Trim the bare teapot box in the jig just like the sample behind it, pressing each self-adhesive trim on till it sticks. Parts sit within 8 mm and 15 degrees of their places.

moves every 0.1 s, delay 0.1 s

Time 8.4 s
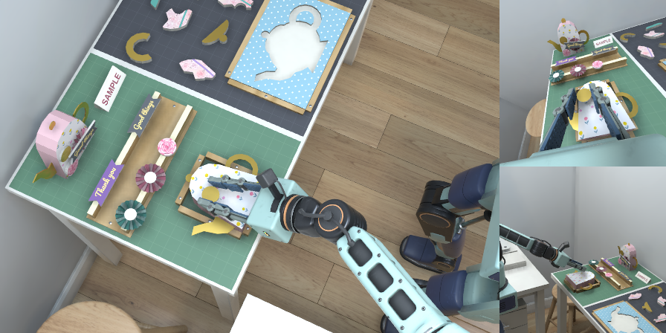C571 R481790336425556535542500591033e579713247

hold
hold
R500505500
R501511500
R501512501
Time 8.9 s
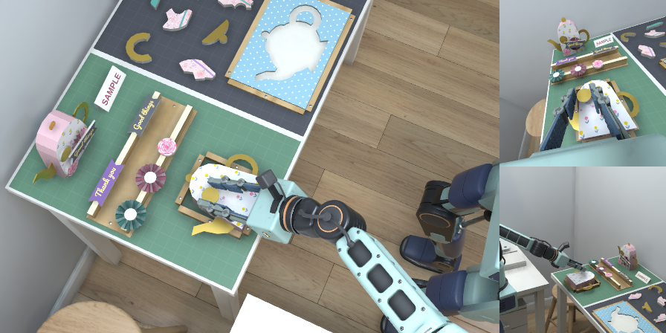C571 R481792336425556535542500591033e579716247

R500511500
R500508499
R500505500
R500502500
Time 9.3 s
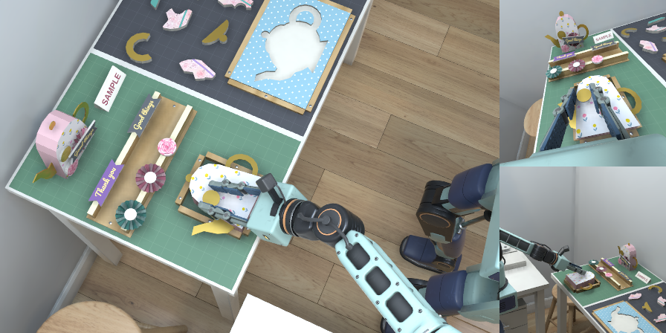C571 R481796336425556535542500591033e580719247

hold
hold
R500501500500500499510
R500501500500500499508
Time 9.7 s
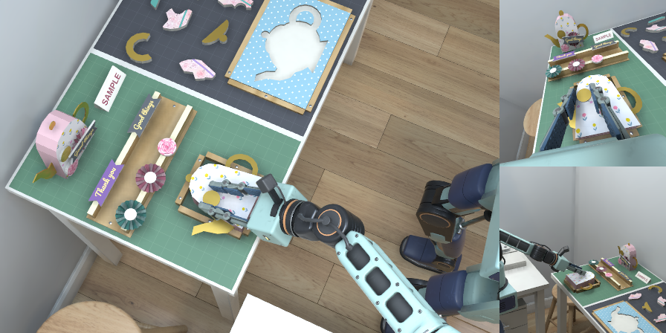C571 R481796336425556535542500591035e580719247

hold
hold
R500498501
R500492501499500498500
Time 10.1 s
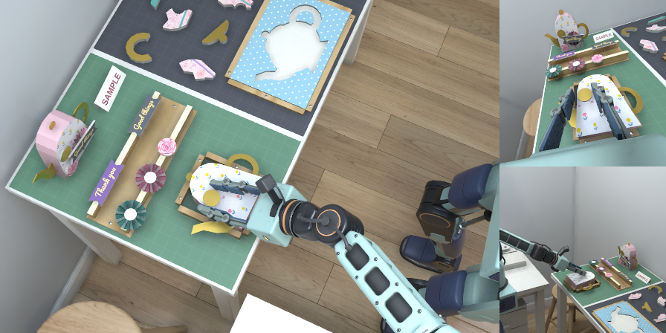C571 R481796336425557535542500591041e579718248

R500490501498500497500
hold
hold
hold
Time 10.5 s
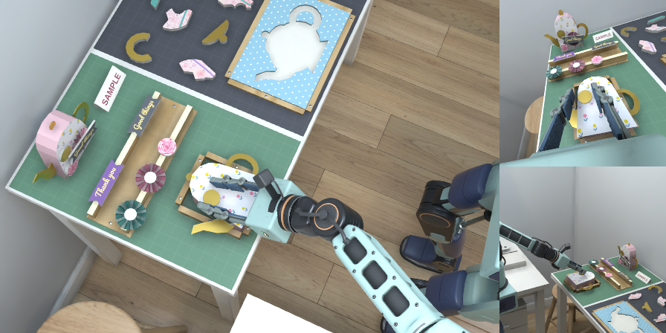C571 R481794337427559534542500591041e577712249

hold
R500500500500500500460
hold
hold
hold
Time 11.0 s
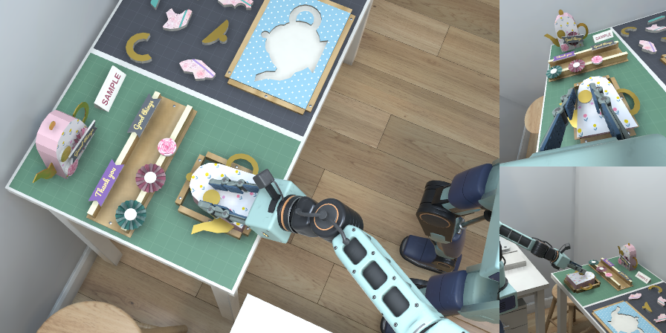C571 R481794337427559534542500591022e577712249

hold
hold
R499502500
R498505501
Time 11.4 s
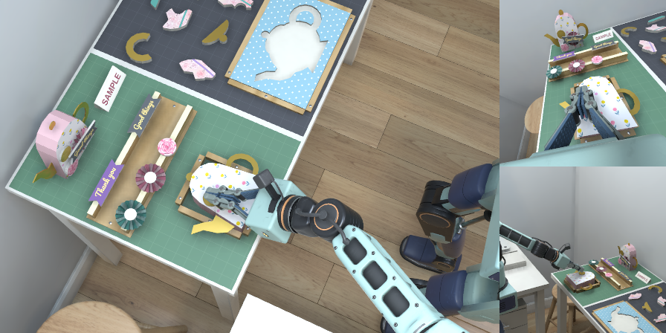C571 R481794336427559534542500591000e577712249

R498507501
R499508500
R500506500
hold
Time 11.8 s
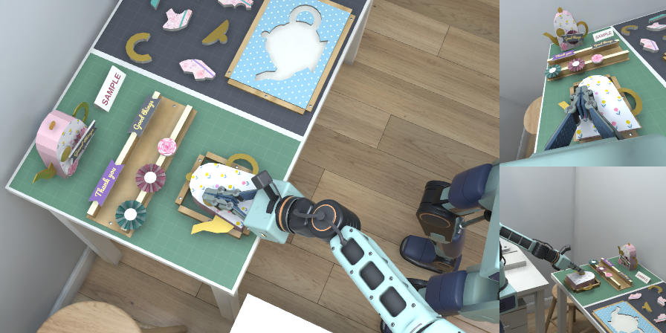C571 R480796337427559534542500591000e577715249

hold
hold
R500503500
R500500500
